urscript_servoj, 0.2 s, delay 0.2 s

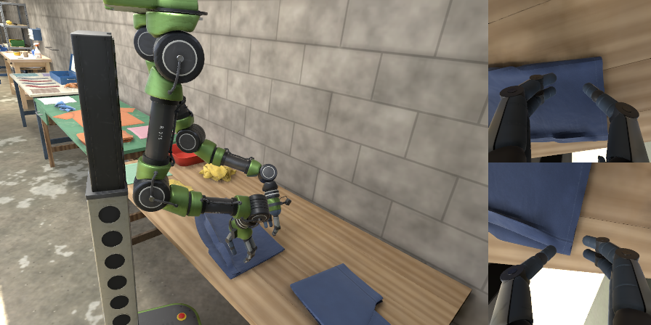R joints 6 -18 98 30 -102 49, 310 -192 83, 8 -1 -100, 56 -83 5, 40, tips 0 -29 146, 12 28 147, -12 28 147. L joints -30 16 61 38 -59 102, 494 -74 82, 6 2 -100, -3 -100 -2, 40, tips 0 29 145, 12 -28 147, -12 -28 147. Torso joints 833. Base. Camera -70 -1042 850, 36 84 -39, 93 -37 7
servoj([0.1035, -0.3089, 1.7043, 0.5229, -1.7797, 0.8590]) # right
rq_move(174) # right
set_thumb([0.000, -0.029, 0.146]) # right
set_index([0.012, 0.028, 0.147]) # right
set_middle([-0.012, 0.028, 0.147]) # right
servoj([-0.5181, 0.2712, 1.0635, 0.6608, -1.0334, 1.7789]) # left
rq_move(174) # left
set_thumb([0.000, 0.029, 0.145]) # left
set_index([0.012, -0.028, 0.147]) # left
set_middle([-0.012, -0.028, 0.147]) # left
set_torso([0.833])
set_base([0.000, 0.000, 0.0000])

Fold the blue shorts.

servoj([0.1004, -0.3104, 1.6200, 0.5884, -1.6545, 0.9790]) # right
set_thumb([0.000, -0.029, 0.145]) # right
servoj([-0.5626, 0.3300, 0.8977, 0.6705, -0.8118, 1.9499]) # left
set_base([0.000, 0.000, 0.0001])
